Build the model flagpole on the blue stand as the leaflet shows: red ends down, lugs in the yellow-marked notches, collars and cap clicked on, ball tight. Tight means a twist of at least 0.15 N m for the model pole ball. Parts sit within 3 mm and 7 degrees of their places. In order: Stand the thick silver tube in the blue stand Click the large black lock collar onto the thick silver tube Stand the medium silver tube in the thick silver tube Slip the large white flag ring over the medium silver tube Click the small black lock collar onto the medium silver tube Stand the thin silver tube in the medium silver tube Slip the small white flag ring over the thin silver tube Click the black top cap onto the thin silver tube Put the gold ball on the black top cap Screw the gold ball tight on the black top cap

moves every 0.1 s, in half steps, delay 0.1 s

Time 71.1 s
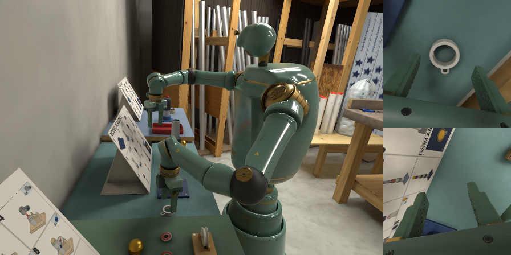C519 R461597524500600500568500574052e502539584 L490634419500600500549500413069e542576369

L502508504500508500500
L502518506500516500500
L504528508500522500500
L504532508500524502500
L502530504500516502500
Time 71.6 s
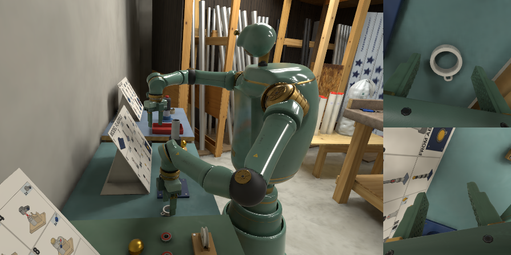C519 R461597524499600500568500574052e502539584 L490639421500600500538500408069e542578371

L502520500500506500500
L500510500
hold
hold
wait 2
L502498500500500500460
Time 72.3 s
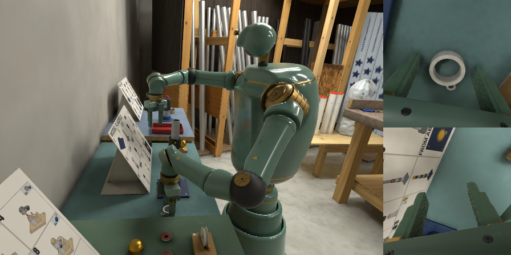C519 R461597524499600500568500574052e502539584 L490643421500600500534500406069e543581372

L502498500500500500460
L502500500500500500460
L500500500500500500490
L500496500500500500490
L500482500500500500490
L500460500500498502500
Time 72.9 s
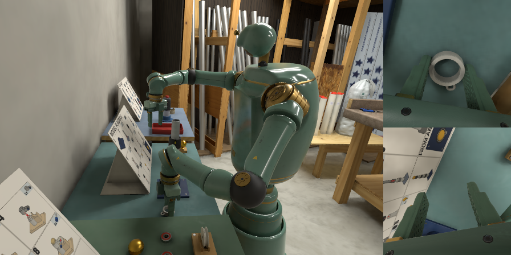C519 R461597524499600500568500574052e502539584 L490642421500600500534500406043e543581372

L500430500500482500500
L500406500500464500500
L500398502500440498500
L502400502500420498500
L500400502500412498500
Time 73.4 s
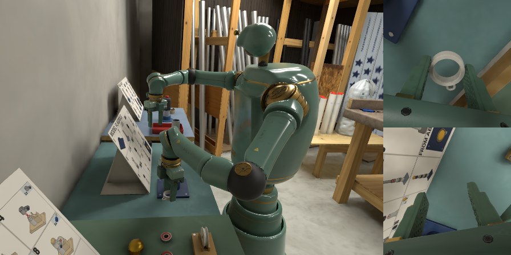C519 R461597524499600500568500574052e502539584 L490626421499600500550501414043e539571368

L500402504500410498500
L500402506500408498500
L502404508500408498500
L501402512500410498500
L499402514500410498500
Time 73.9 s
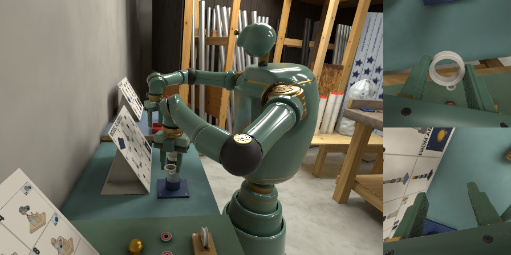C519 R461597524499600500568500574052e502539584 L490600422499600500598501478043e533552365

L499402518500408498500
L501402522500406498500
L501404528500408498500e481416521
L500408534500410500500
L502416544500410500500
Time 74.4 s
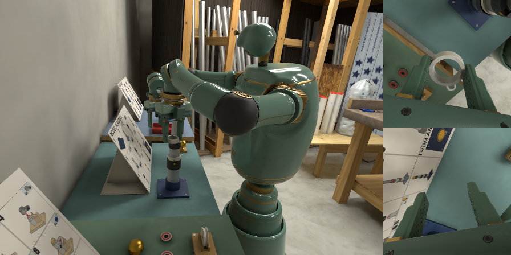C519 R461597524499600500568500574052e502539584 L491572428500600500576500566043e528529367

L501422558500408500500
L503438572500410500500
L502456584500412500500
L502476590500424500500
L502496586502442500500e473464569
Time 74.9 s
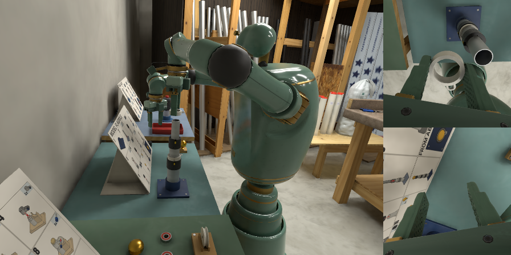C519 R461597524499600500568500574052e502539584 L491554445500600500502500600043e523506381

L501516558502466500500e476494543
L501528526502486502500e483512517
L502522506
L502508500502500500500
hold
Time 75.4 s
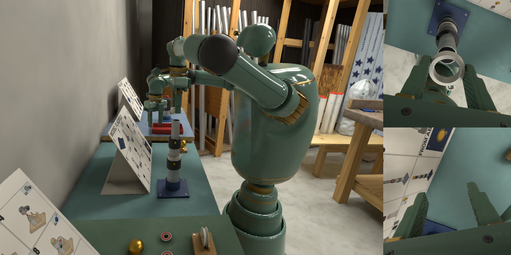C519 R461597523499600500568500574052e502539584 L491557457499600500474500596043e518503391

hold
L500516500
L500530500
L500536498
L500532498
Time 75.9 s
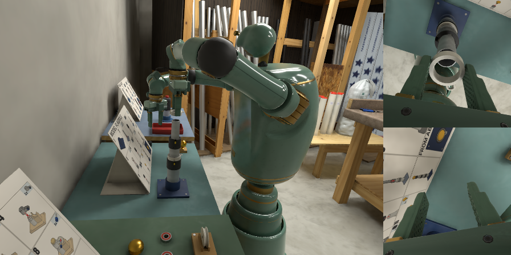C519 R461597524499600500568500574052e502539584 L491560458500600500474500596043e517505391

L502526500
L502520500
hold
hold
hold
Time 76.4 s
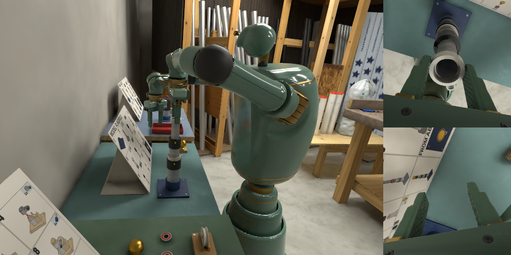C519 R461597524499600500568500574052e502539584 L491567457500600500474500596043e516509390

hold
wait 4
L502514500
L502530500
L502544500
L502552500
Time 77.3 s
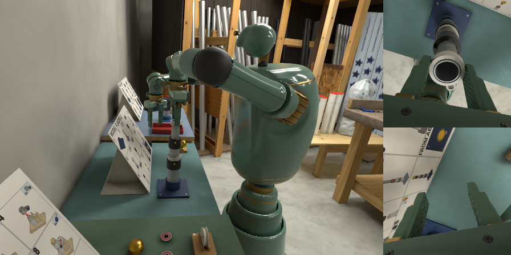C519 R461597524499600500568500574052e502539584 L491569457500600500474500596043e515510390

L502548500
L502542500
L502532500
L502522500
L502510500
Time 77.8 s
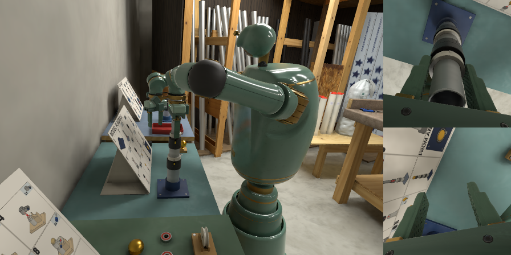C519 R461597524499600500568500574052e502539584 L491582457500600500474500596043e513518390

hold
L502502500
hold
R500498500500500500513 L500502500500500500520
hold
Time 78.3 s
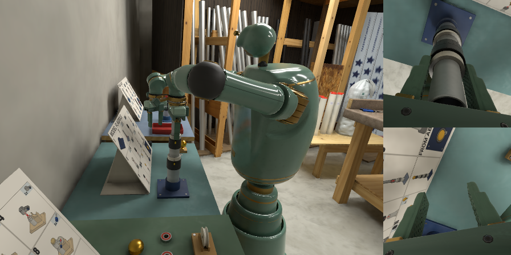C519 R461597524499600500568500574052e502539584 L491583457500600500474500596043e513518390

hold
hold
R502500502 L502496500
R495508516500502500500 L502480500
R488518534500506500500 L502456500e506480500
R479530557500514500500 L500426500
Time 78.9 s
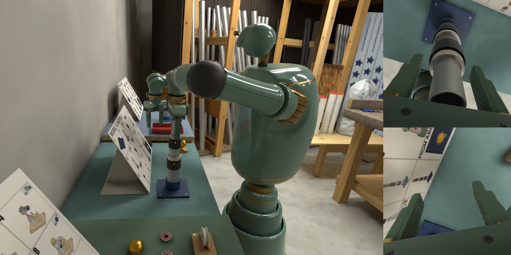C519 R460598526499600500568500573065e503539584 L491581457500600500474500596063e513517390

R472540579500524500500 L500404496
R466548595500534500500 L505400472
R465554601500538500500 L511416444
R466560595500538500500 L514452417
R466566591500538500500 L515484397
